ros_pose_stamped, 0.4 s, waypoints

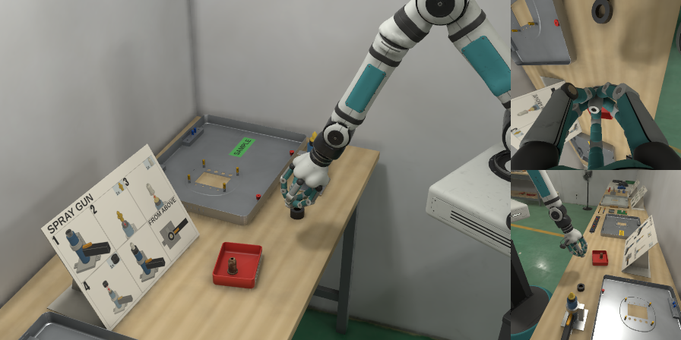R 536 258 160, 40 21 -89, -74 64 -18, 16, tips 0 -14 146, 15 -5 146, 10 14 146, -9 14 146, -14 -5 146. Camera -486 1318 1191, 62 -57 -54, -67 -74 -1
pose: {position: {x: 0.5359, y: 0.2576, z: 0.1604}, orientation: {x: -0.421, y: 0.877, z: 0.010, w: 0.230}}
gripper: {position: 0.0162}
thumb: {thumb_x: 0.0000, thumb_y: -0.0144, thumb_z: 0.1455}
index: {index_x: 0.0150, index_y: -0.0054, index_z: 0.1464}
middle: {middle_x: 0.0098, middle_y: 0.0141, middle_z: 0.1461}
ring: {ring_x: -0.0094, ring_y: 0.0138, ring_z: 0.1458}
little: {little_x: -0.0142, little_y: -0.0050, little_z: 0.1462}

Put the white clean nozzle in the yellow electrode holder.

pose: {position: {x: 0.6126, y: 0.1373, z: 0.2133}, orientation: {x: -0.314, y: 0.936, z: -0.014, w: 0.160}}
gripper: {position: 0.0013}
thumb: {thumb_x: 0.0000, thumb_y: -0.0002, thumb_z: 0.1370}
index: {index_x: -0.0070, index_y: 0.0056, index_z: 0.1304}
middle: {middle_x: -0.0033, middle_y: -0.0069, middle_z: 0.1311}
ring: {ring_x: 0.0036, ring_y: -0.0062, ring_z: 0.1309}
little: {little_x: 0.0067, little_y: 0.0038, little_z: 0.1327}
